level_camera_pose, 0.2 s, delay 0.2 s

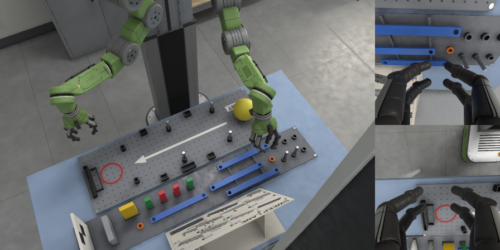R -487 1185 700, 0 100 0, 91 0 42, 49, tips 18 -32 147, 18 32 147, -18 32 147, -18 -32 147. L 247 1199 624, 14 94 -31, 91 0 42, 22, tips 18 19 147, 18 -19 147, -18 -19 147, -18 19 146. Base. Camera 1325, -4 85 52, 100 5 0
R378796425500600500591500542049t500500500i500500500m500500500r500500500 L562800406514594469591500542022t500500500i500500500m500500500r500500500 B500500500

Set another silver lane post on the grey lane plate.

Ri500501500m500501500r500499500 L591801407515594469590500543022
